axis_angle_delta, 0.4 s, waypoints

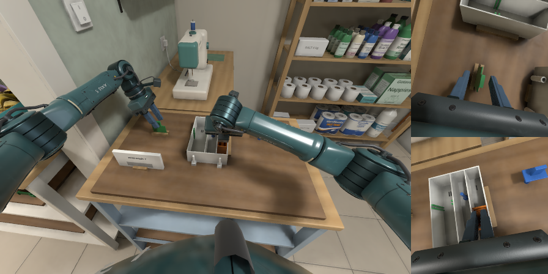R 552 -2 879, 55 -1 -83, 0 -100 1, 7. L 612 257 867, 0 -39 -92, -100 0 0, 40. Base. Head 7 43. Camera 111 9 1278, 72 8 -69, 11 -99 0

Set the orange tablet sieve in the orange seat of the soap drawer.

right position: 0.0 0.0 -1.0; gripper: 0.0
base: 0.0 0.0 0.0
